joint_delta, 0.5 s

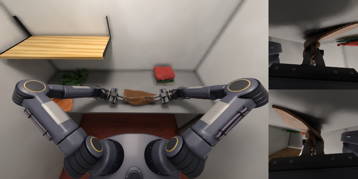R joints 38 44 20 105 35 57 28, 427 -142 856, 0 92 -40, -96 -10 -24, 11. L joints 38 49 31 108 31 45 35, 430 73 857, -1 -92 -40, 96 -12 25, 11. Torso joints 461. Base. Head 0 52. Camera 48 0 1468, 61 0 -79, 0 -100 0

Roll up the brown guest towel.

R419485396496571534901496 L415469389497606540873495 B500500500 E501499
